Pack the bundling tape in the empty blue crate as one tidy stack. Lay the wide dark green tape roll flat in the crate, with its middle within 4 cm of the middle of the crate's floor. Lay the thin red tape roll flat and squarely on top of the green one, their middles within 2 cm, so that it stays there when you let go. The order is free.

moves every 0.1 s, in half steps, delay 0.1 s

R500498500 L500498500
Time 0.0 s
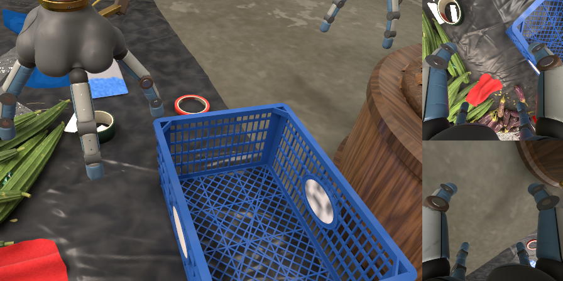C541 R606589481500600500406500467195t500390679i609500679m500609679r391500679e685503415 L457587361500600500594500533196t500610679i610500679m500390679r390500679e560502363

L502496499
R502498499e502512499 L502496499e502512499
Re501524497 Le502524499
Re501528497 Le503528501
Re500526500 Le500526500
R500500500e500520500 L500500500e500520500
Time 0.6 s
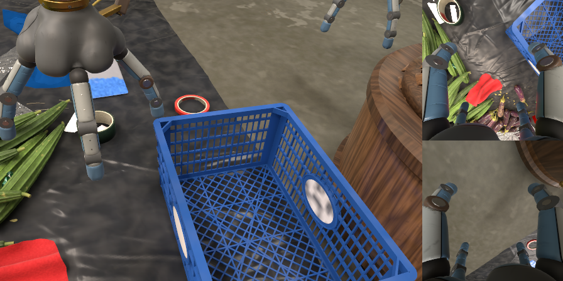C541 R606589481500600500406500467195t500390679i609500679m500609679r391500679e685509414 L457587361500600500594500533196t500610679i610500679m500390679r390500679e561507363

Re498512501 Le498512501
L500498500
hold
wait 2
Li503500499r497500499
Li513500495r487500495
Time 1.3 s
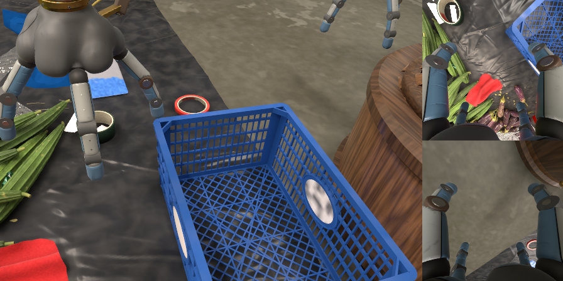C541 R606589481500600500406500467195t500390679i609500679m500609679r391500679e685510414 L457587361500600500594500533196t500610679i610500679m500390679r390500679e560509363

Li523500489r477500489
Li529500483r471500483
Li522500484r478500484
Li511500491r489500491
Li505500496r495500496
